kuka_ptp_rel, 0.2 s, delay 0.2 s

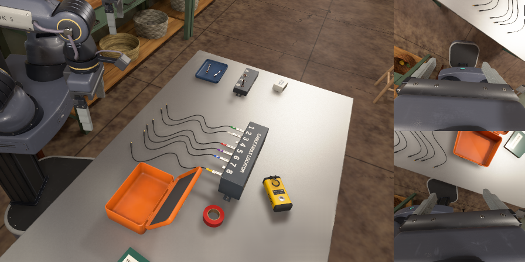R joints 14 3 14 95 -21 82 3, 390 -305 1129, 0 0 -100, 0 -100 0, 110. L joints -34 10 -1 96 -17 85 36, 363 102 1153, 0 0 -100, 0 -100 0, 110. Torso joints 531. Camera 614 -850 1627, 4 70 -71, 100 2 7

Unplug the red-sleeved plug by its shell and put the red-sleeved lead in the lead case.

; hold
